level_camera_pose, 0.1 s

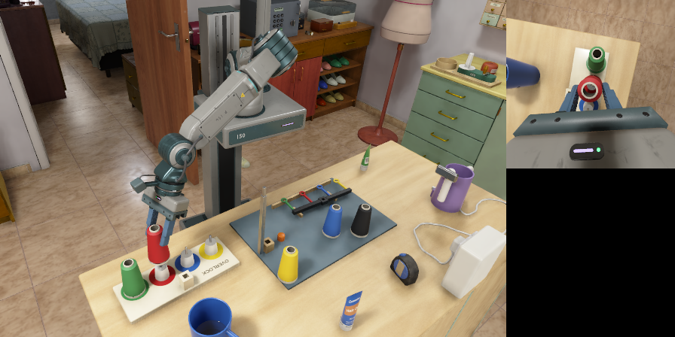R -215 676 658, -24 92 -31, -78 0 63, 44. Base. Camera 839, 2 58 82, 100 -3 0
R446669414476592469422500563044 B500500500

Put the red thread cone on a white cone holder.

R446670414476592469422500563035
